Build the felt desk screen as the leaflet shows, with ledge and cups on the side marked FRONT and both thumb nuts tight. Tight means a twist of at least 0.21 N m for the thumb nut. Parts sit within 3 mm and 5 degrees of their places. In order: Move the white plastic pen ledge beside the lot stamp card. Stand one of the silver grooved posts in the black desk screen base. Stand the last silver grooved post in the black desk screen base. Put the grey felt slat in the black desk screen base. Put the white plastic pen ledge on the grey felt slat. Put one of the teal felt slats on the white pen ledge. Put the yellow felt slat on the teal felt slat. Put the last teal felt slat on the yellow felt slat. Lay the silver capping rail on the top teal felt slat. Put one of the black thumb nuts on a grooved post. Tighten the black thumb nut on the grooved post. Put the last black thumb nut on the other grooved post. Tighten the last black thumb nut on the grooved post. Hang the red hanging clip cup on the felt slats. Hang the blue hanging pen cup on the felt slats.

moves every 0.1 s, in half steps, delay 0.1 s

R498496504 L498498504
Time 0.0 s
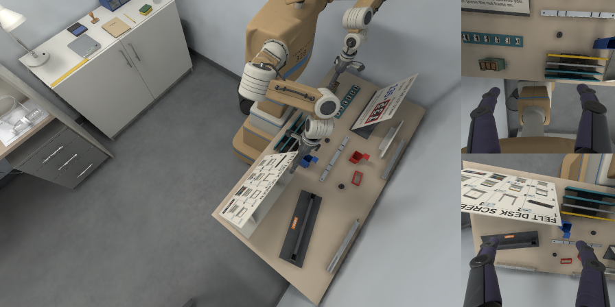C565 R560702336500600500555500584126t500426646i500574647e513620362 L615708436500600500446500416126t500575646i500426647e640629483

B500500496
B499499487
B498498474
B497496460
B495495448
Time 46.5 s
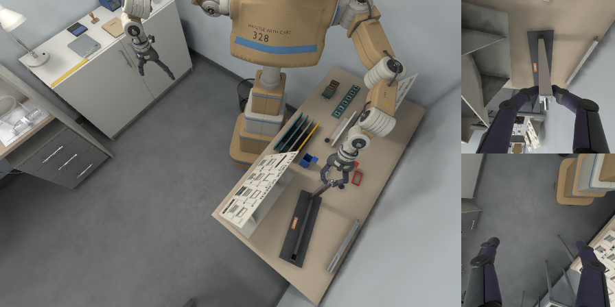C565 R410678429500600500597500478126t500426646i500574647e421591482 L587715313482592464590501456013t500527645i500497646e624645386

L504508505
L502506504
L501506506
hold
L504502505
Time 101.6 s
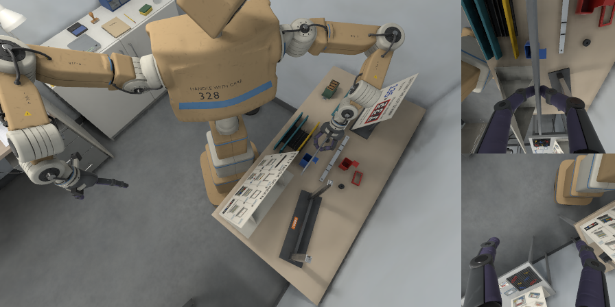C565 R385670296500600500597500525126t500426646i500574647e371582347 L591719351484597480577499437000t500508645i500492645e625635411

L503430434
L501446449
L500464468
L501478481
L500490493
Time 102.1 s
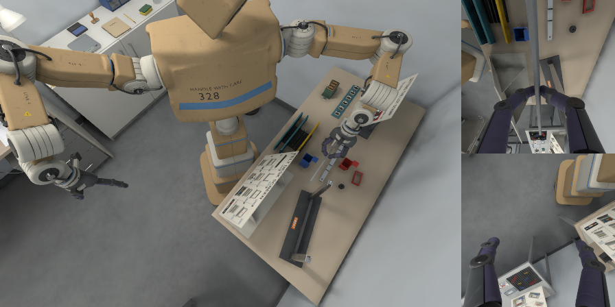C565 R385670295500600500597500525126t500426646i500574647e371582347 L591707339484597480577500437000t500508645i500492645e624631401

hold
hold
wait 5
R499502503 L499502503
R499510503e502512496 L499510503e498522497
R499524503e504528495 L501524502e498544497
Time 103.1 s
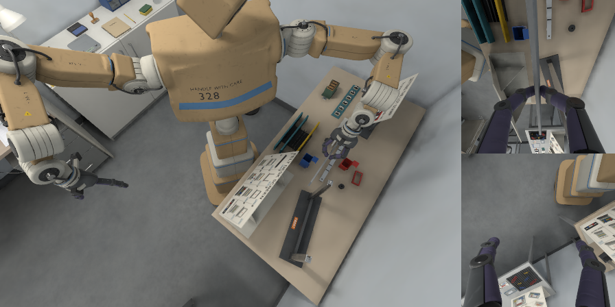C565 R385670296500600500597500525126t500426646i500574647e371583347 L591707338484597480577500437000t500508645i500492645e624633400

R499538503e502540496 L501538502e498558497
R499548503e500546493 L499548503e497562495
R499550503e500546493 L499548503e498560497
R499544503e502542496 L499542503e498554497
R499538503e502540496 L499538503e498550497
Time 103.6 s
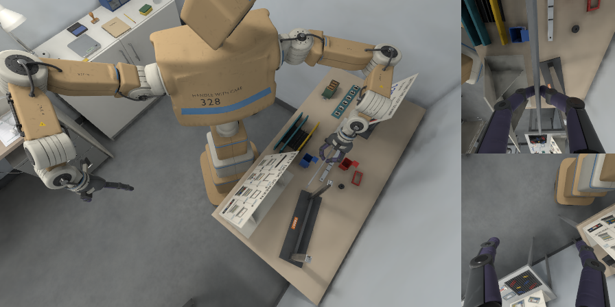C565 R385682296500600501597500525126t500426646i500574647e370595347 L592719338484597480577500436000t500508645i500492645e624648400

R499536503e502540496 L499540503e497550495
R499538503e502540496 L498538501e499548494
R499538503e502540496 L499536503e499548494
R499536503e502540496 L499534503e498548497
R499536503e502540496 L499538503e498550497
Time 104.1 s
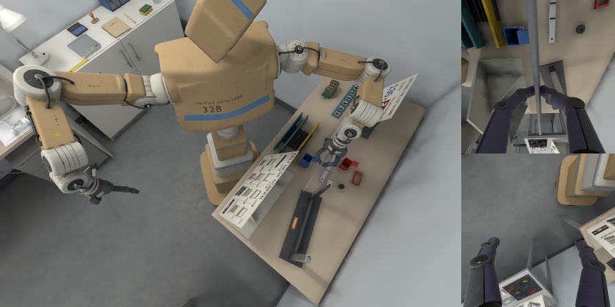C565 R385692296500600500597500525126t500426646i500574647e370603347 L591728338484597480577500437000t500508645i500492645e624658400

R499536503e502540496 L499538503e499548494
R499536503e502540496 L501536502e500544496
R499528503e506536499 L501528502e500540496
R499516503e507524500 L499514503e500528496
Re505508497
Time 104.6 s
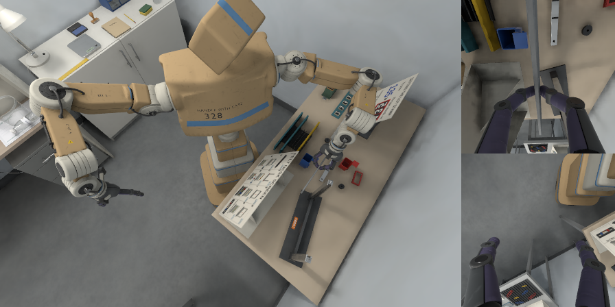C565 R385702296500600500597500525126t500426646i500574647e371615347 L592739338484597480577500437000t500508645i500492645e624671400

L499498503
hold
hold
hold
L493480492
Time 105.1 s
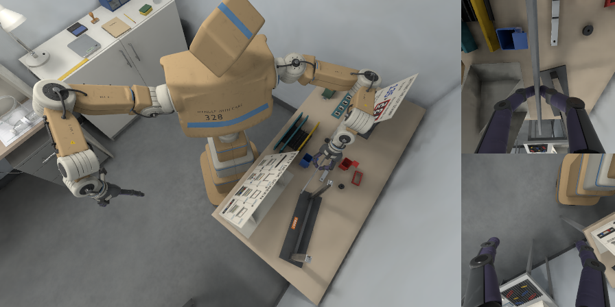C565 R385702296500600500597500525126t500426646i500574647e371615347 L591739338484597480577500437000t500508645i500492645e624671400

L486458480500498500500
R499498503 L480436470500494500500
L475420461500492500500
L472408456500492500500
L472404452500490500500
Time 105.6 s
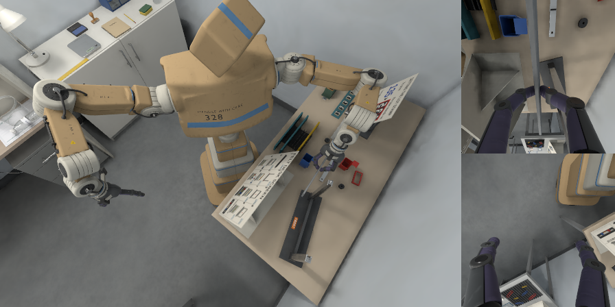C565 R385702296500600500597500525126t500426646i500574647e371615347 L587725331485597479580499440000t500508645i500492645e621657390

L474410443501490502500
L476418435501490502500e455416445
L480432421501490502500e443418441
L487446413502488499500e431428436
L490458402502488499500e415434429
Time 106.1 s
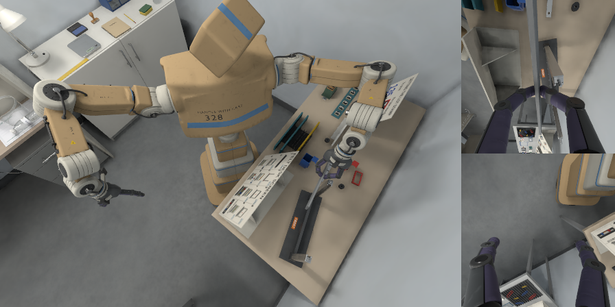C565 R385703296500600500597500525126t500426646i500574647e371615347 L581705315485597479585501447000t500508645i500492645e612640378

L489468400499488498500e406452425
L486476400499490498500e394478420
L481484403500492500500e378502413
L478492418498496501500
L478498434496498500500
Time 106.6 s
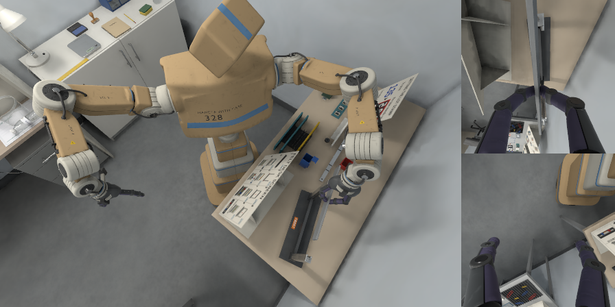C565 R385703296500600500597500525126t500426646i500574647e370615347 L577697285487597480590503456000t500508645i500492645e579630354

L485500458
L492498479497498499500
L499500494
hold
hold
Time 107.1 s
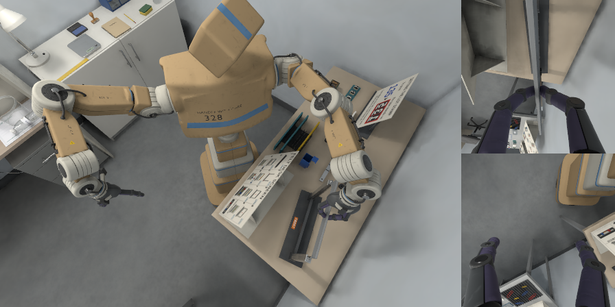C565 R385703296500600500597500525126t500426646i500574647e370615348 L575697276488597478590502457000t500508645i500492645e569635348

hold
hold
hold
L501500509
L502500511
L503498510
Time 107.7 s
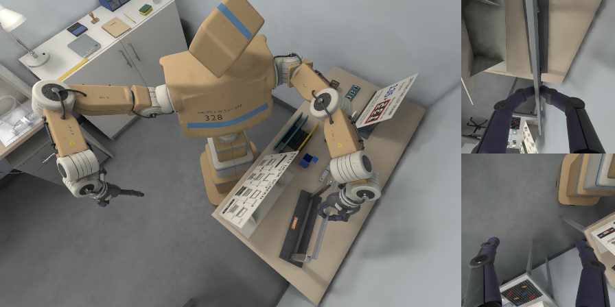C565 R385703296500600500597500525126t500426646i500574647e370615347 L575697276488597478590502457000t500508645i500492645e569635348

hold
hold
hold
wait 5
L500510507
L500518507499500498500
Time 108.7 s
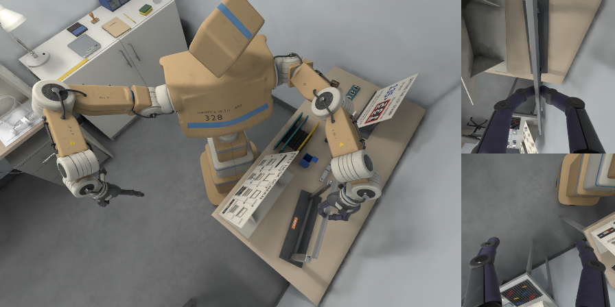C565 R385703296500600500597500525126t500426646i500574647e370615347 L575697277488597478590501457000t500508645i500492645e570635348

L501522509
L501520509497500499500
L500516507
R502496503 L500512507497500499500
L500512507
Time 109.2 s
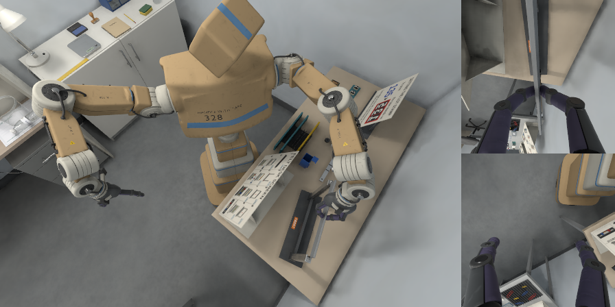C565 R385703296500600500597500525126t500426646i500574647e370615347 L575702277489597477590500457000t500508645i500492645e574636349

L501514506
L501526506
L501542506
L501556506
L501566506
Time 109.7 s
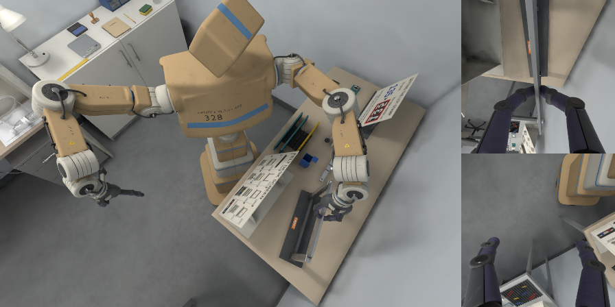C565 R385703296500600500597500525126t500426646i500574647e370615347 L574709277489597476590499457000t500508645i500492645e579639350

L500570504
L500568504
L500570504
L500572504
L501570506
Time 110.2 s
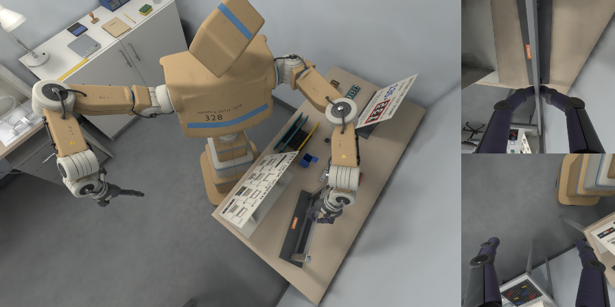C565 R385703296500600500597500525126t500426646i500574647e370615348 L574730277489597477590500457000t500508645i500492645e583652348

L501570506
L502568503
L500568504
L500570504
L502566503
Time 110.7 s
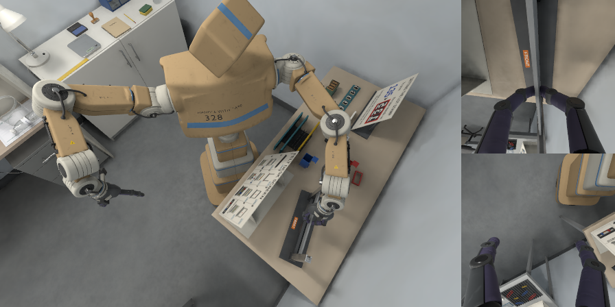C565 R385703296500600500597500525126t500426646i500574647e370615348 L574750278489597477590500457000t500508645i500492645e581665347

L500554504
L501538506
L502524508
L500514504
L502508503
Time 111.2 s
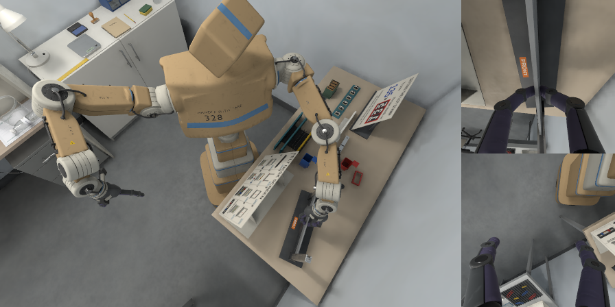C565 R385703296500600500597500525126t500426646i500574647e370615348 L574762278489597477590500457000t500508645i500492645e577672346

L500508504
hold
hold
hold
hold
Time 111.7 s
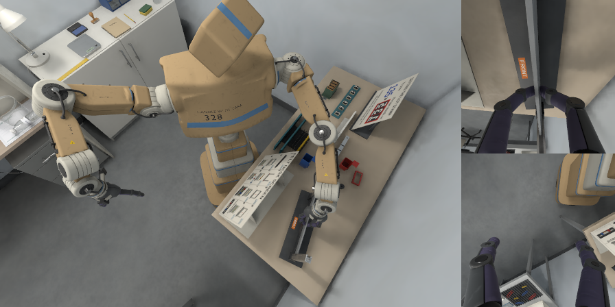C565 R385703296500600500597500525126t500426646i500574647e371615347 L575763277489597476590499457000t500508644i500491645e576673346

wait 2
Lt500488494i500520490
Lt500499500i500501500
Lt500502500i500498500
Lt500504500i500496500
Lt500509500i500492500
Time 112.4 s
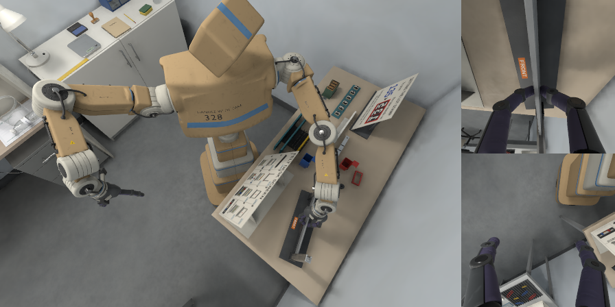C565 R385703296500600500597500525126t500426646i500574647e371615347 L574763277489597476590499457006t500511645i500488646e576673346

Lt500511500i500491500
L501496506t500508501
Li500496501
Lt500500501i500499501
hold
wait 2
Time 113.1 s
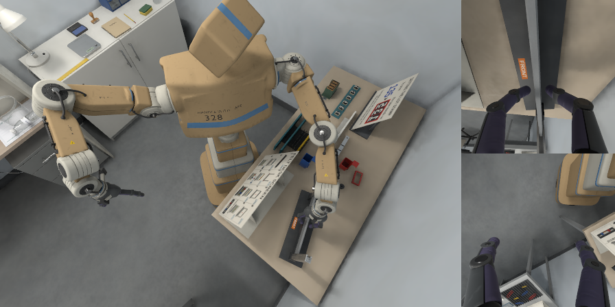C565 R385703296500600500597500525126t500426646i500574647e370615347 L574763277489597476590499457024t500520646i500480647e576674346

hold
hold
hold
L500494504
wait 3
L501476506
L501452506
L502438508
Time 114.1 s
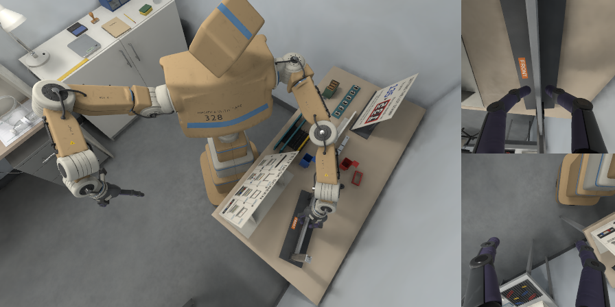C565 R385703295500600500597500525126t500426646i500574647e370615347 L575760277489597476590499457024t500520646i500480647e578670346

L507434508501504497500
L523448508504514491500
L537466509505522485500
L544476509505528481500
L550480510506530478500
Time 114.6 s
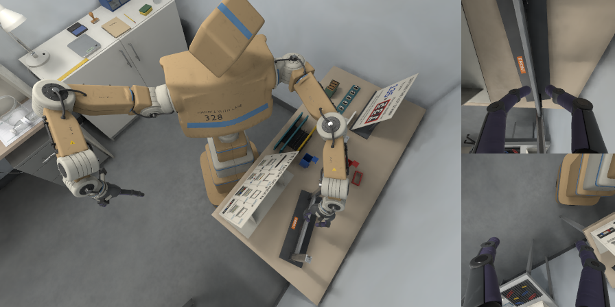C565 R385703296500600500597500525126t500426646i500574647e370615347 L579748278493598479586495449024t500520646i500480647e579662346

L553480511505530476500
L554480513505532476500
L551482512506532478500
L552482514506530478500e489502497
L558482524504528479500e514498504
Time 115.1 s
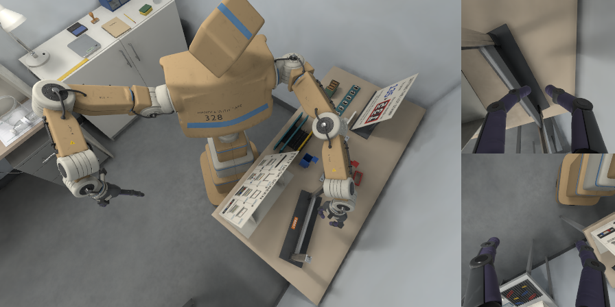C565 R385703296500600500597500525126t500426646i500574647e370615347 L595743280509598484562482424024t500520646i500480647e576659345

L563484542505524485500e542490517
L563490570508508498500e577480534
L558494593506494510500e606478559
L551494604505482520500
L547496609503476526500
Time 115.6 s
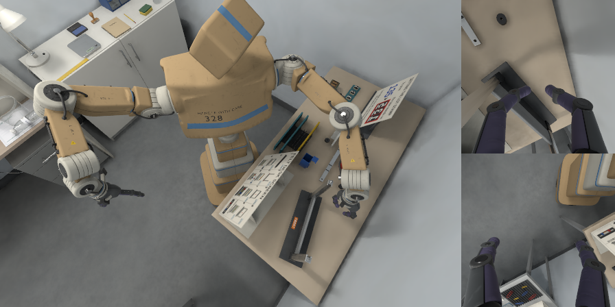C565 R385702295500600500597500525126t500426646i500574647e371615348 L610740295511599487554483418024t500520646i500480647e599654358

L543502611504476528500
L542502609504476528500
L542502609505474529500
L543500607504474528500
L543500607504476528500
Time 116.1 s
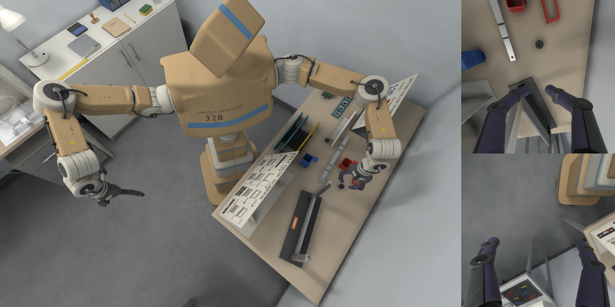C565 R385702296500600500597500525126t500426646i500574647e371615348 L622741323490599490573501432024t500520646i500480647e619655383

L542502609506476527500
L540506606504480523500
L539508604501484518500
L539516604502490511500
L537522604499496503500
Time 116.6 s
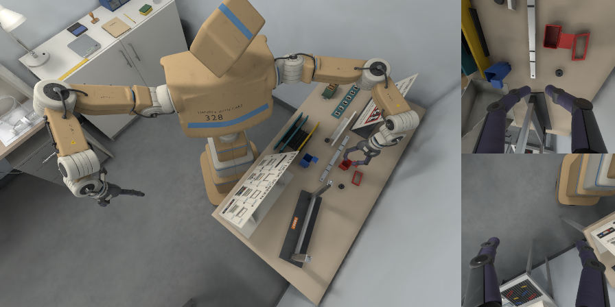C565 R385702296500600500597500525126t500426646i500574647e371615347 L633743352472595489583518447024t500520646i500480647e625659405

L534528603496502498500
L535530605494506494500
L533530601495508491500
L533532601494508490500
L533532601494508490500
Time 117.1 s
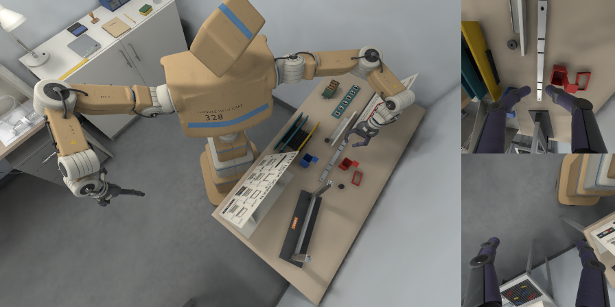C565 R385702296500600500597500525126t500426646i500574647e371615347 L642752379475596486581513443024t500520646i500480647e625664427

L534532603495506491500
L535530600495506491500
L533530597495506491500
L527526583495506491500
L522520570496506493500
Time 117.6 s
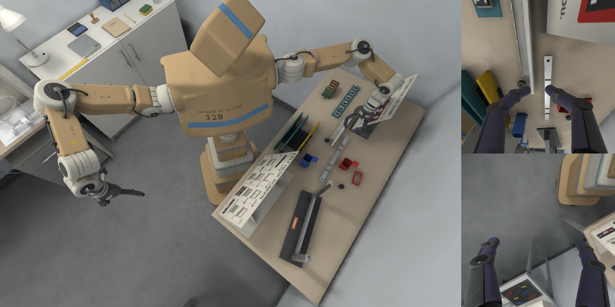C565 R385702296500600500597500525126t500426646i500574647e371615347 L651760403480596482578505438024t500520646i500480647e622666437

L513512546497504495500
L508506526
L503500512
hold
hold
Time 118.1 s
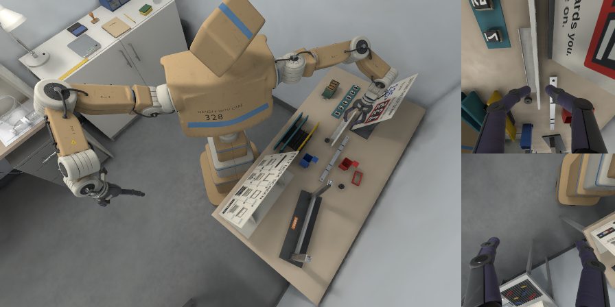C565 R385702296500600500597500525126t500426646i500574647e371615347 L655764414483597481577501436024t500520646i500480647e621666440

hold
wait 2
L496498498
L494498497
L495496499
hold
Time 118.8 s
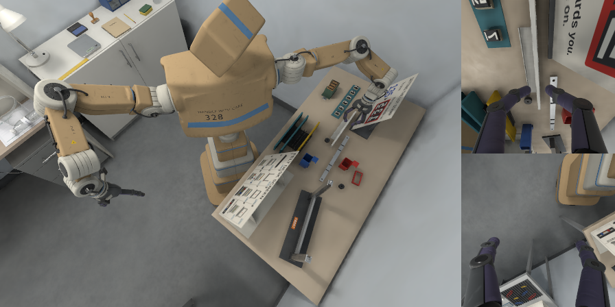C565 R385702296500600500597500525126t500426646i500574647e371615347 L654764413483597481577501436024t500520646i500480647e621666441

L498496501
hold
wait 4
L497518502499500498500
L498538504
L498544504499498498500
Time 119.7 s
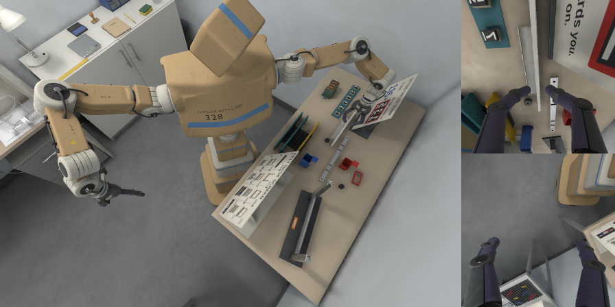C565 R385702296500600500597500525126t500426646i500574647e371615347 L654768414483597481577500436024t500520646i500480647e621667439

L499544503
L498538501
L499534503
L498526504
L497518502
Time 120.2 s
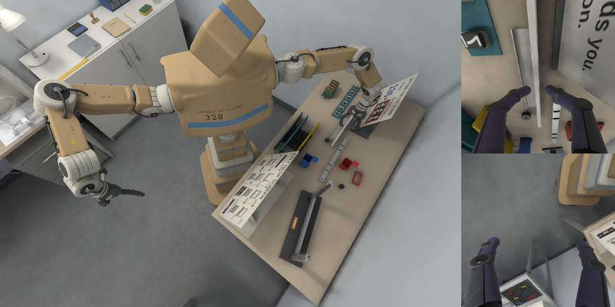C565 R385702296500600500597500525126t500426646i500574647e371615347 L654778414484597481577500436023t500520646i500480647e623668433

L498508501
hold
hold
L498496501
hold
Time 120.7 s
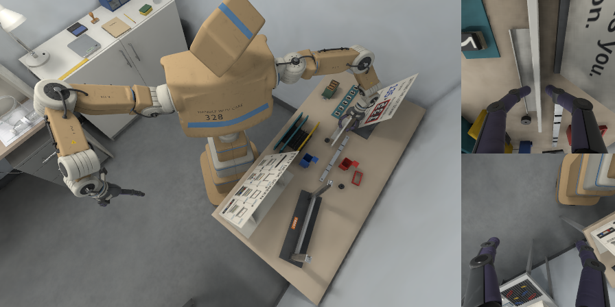C565 R385702296500600500597500525126t500426646i500574647e371615347 L654780414484597480577500436023t500520646i500480647e624669430

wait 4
Lt500495500i500505500
hold
Lt500495500i500505500
Lt500495500i500506500
Lt500495500i500505500
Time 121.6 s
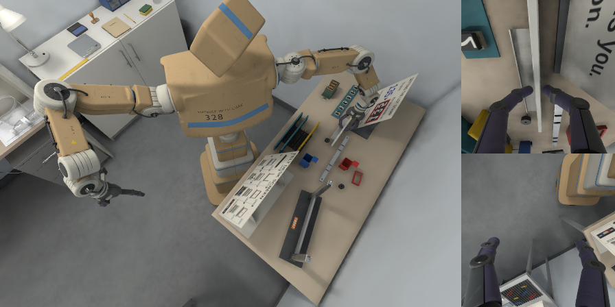C565 R385702296500600500597500525126t500426646i500574647e371615347 L654780414484597480577499436015t500515646i500484647e624668431

Lt500495500i500506500
Lt500495500i500506500
Lt500494497i500510496
Lt500481490i500527484
Lt500471481i500541469
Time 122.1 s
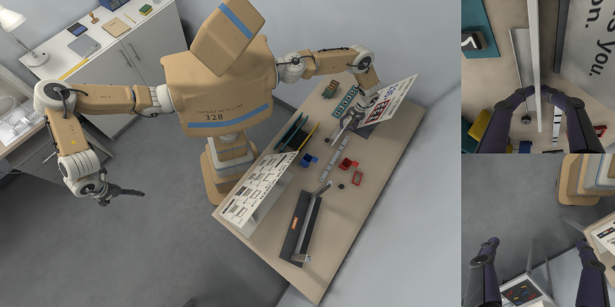C565 R385702296500600500597500525126t500426646i500574647e371615347 L654780414484597480577499436004t500510646i500490647e624668431

Lt500468478i500544465
hold
hold
L500480500t500469480
L500462500i500544465
